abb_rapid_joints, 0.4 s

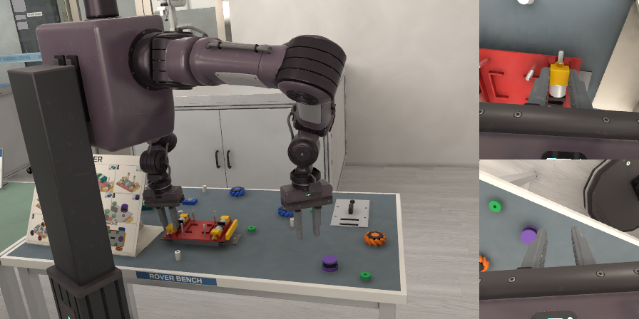R joints 80 88 -114 123 -61 -18 64, 290 -357 952, 0 0 -100, -84 55 0, 31. L joints 63 36 -122 120 -50 -46 11, 220 107 864, 8 -5 -100, -47 88 -8, 23. Torso joints 885. Base. Camera -490 -967 1482, 65 69 -32, 70 -71 -9
T_ROB_R: MoveAbsJ [80.3,87.8,-114.4,123.2,-60.7,-18.2,63.9], vmax, fine, tool0;
T_ROB_R: g_MoveTo 31.1;
T_ROB_L: MoveAbsJ [62.5,36.0,-122.3,120.4,-49.6,-46.3,11.2], vmax, fine, tool0;
T_ROB_L: g_MoveTo 23.1;
Set_torso [885.1];
Set_base [0.0,0.0,0.0];

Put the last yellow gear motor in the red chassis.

T_ROB_R: MoveAbsJ [80.3,87.8,-114.4,123.2,-60.7,-18.2,64.0], vmax, fine, tool0;
T_ROB_L: MoveAbsJ [62.0,33.1,-120.1,116.4,-55.2,-40.9,14.5], vmax, fine, tool0;
T_ROB_L: g_MoveTo 0.0;
Set_base [-0.2,0.0,0.0];
